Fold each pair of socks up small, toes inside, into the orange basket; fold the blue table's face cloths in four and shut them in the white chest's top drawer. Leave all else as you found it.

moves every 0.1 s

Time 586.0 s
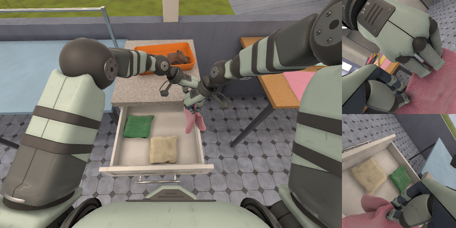C558 R519620333520598504402520500003t511525605i518540605m504541606r489540603e545516289 L518620354519598504402519500002t513471604i519456606m504456607r489461602e458542305 E500557

hold
hold
hold
hold
hold
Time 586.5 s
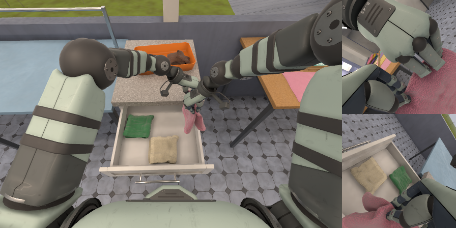C558 R519620333520598504402520500003t511525605i518540605m504541606r489540603e547517289 L519620354519598504402519500002t513471604i519456606m504456607r489461602e459542305 E500557

hold
hold
hold
hold
hold
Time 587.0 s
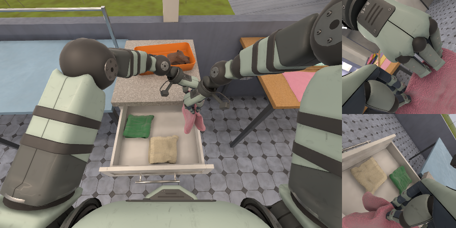C558 R519620333520598504402520500003t511525605i518540605m504541606r489540603e547517289 L519620354519598504402519500002t513471604i519456606m504456607r489461602e459542305 E500557

hold
hold
hold
hold
hold
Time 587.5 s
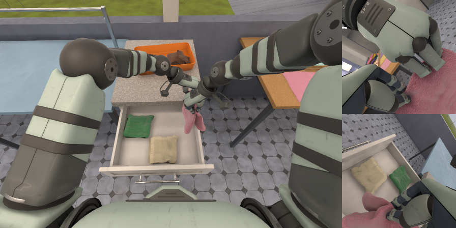C558 R519620333520598504402520500003t511525605i518540605m504541606r489540603e547517289 L519620354519598504402519500002t513471604i519456606m504456607r489461602e459542305 E500557

hold
R504501500501500498500 L504501500501500498500
R510503502502500496500 L509503502501500496500
R513505503502500495500 L513504503502501495500
R515506503502501495500 L515505503502501494500
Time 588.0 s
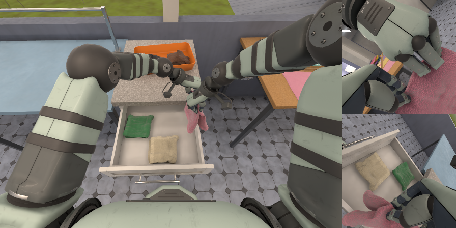C558 R524621334525597506403525501003t511525605i518540605m504541606r489540603e545517289 L523622356525597506403525501002t513470604i519456606m504456607r489461602e460545306 E500557

R516507503502501495500 L517506502502501494500
R518508502502500495500 L518507502502500494500
R521508501502500495500 L521508501502500495500
R524509500502501495500m501486492 L523510500502500496500
R525511500502501496500 L524511500503500496500m501516491
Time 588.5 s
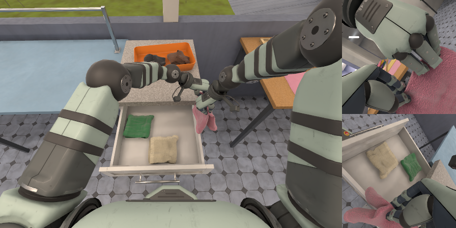C558 R535626336534594509406534503003t511525605i518540605m503541606r489540603e545518290 L535627357533594508406533502002t513470604i519456606m504456607r489461602e463555308 E500557

R523512500502500496500 L523512499503501496500
R517514499502500496500 L517513499502501496500
R509516499502500495500t507543476 L510515499502500495500i496527485
R501519499503501495500 L501519499503500495500
R494522500503501495500 L494522499503500495500i496527485
